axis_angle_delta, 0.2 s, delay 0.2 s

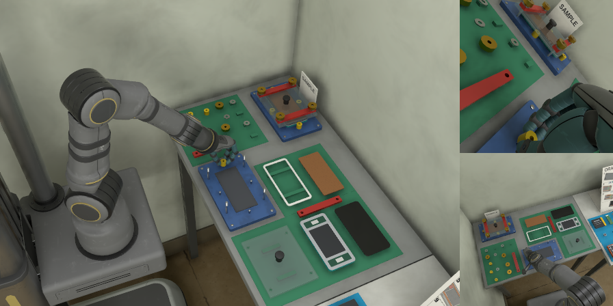R 397 121 837, 0 0 -100, 98 20 0, 8, tips 13 29 105, 18 49 105, 4 50 105. Base. Camera 89 -765 1923, 23 62 -75, 94 -35 0

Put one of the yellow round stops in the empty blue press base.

position: 0.0 0.0 -1.0; rotation: 0.03 -0.85 -0.52 0.1; gripper: 0.0; thumb: 0.1 0.9 -0.3; index: -0.1 -0.5 -0.2; middle: 0.0 -0.3 -0.1
